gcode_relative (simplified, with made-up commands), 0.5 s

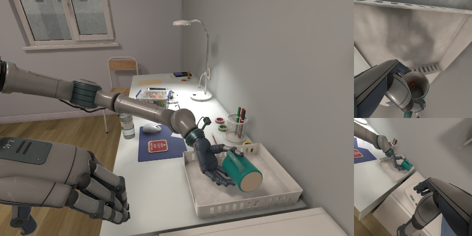R 489 0 929, 0 0 -100, 88 47 0, 93, tips 15 -10 122, 21 103 119, 4 105 123, -13 105 119, -28 101 98. L 746 268 781, 83 -53 18, -5 26 97, 63, tips 15 -7 123, 21 -86 123, 4 -85 123, -12 -80 119, -28 -81 106. Camera 648 -130 1152, -15 86 -48, 99 16 -2

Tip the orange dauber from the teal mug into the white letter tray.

T2 G91 G1 X4.2 Y6.1 Z-5.8 A-12.2 B3.9 C5.4 S48.6
T2 M100 (thumb) -1.1 -0.9 -0.7
T2 M100 (index) -0.2 -1.3 -0.8
T2 M100 (middle) -1.1 0.0 0.0
T2 M100 (ring) -0.6 -0.6 1.2
